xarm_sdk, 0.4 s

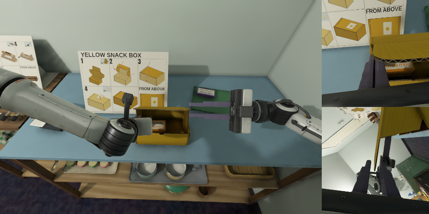R 464 -81 229, 4 100 -6, -69 -2 -72, 22. L 505 112 121, 75 2 -67, 7 -100 5, 2. Base. Head 3 46. Camera 150 4 560, 70 4 -72, 5 -100 0
right.set_servo_cartesian([464.2, -81.3, 228.8, -94.6, 43.8, -5.3])
right.set_gripper_position(144)
left.set_servo_cartesian([504.7, 111.5, 121.5, 175.8, -48.2, 7.2])
left.set_gripper_position(11)
base.move(0.0, 0.0, 0.0)
head.move(3.0, 45.9)

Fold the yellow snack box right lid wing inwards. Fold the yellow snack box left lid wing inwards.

right.set_servo_cartesian([465.5, -55.1, 226.0, -94.7, 43.8, -5.5])
right.set_gripper_position(0)
left.set_gripper_position(111)
base.move(-0.1, 0.0, 0.0)
head.move(2.9, 45.9)
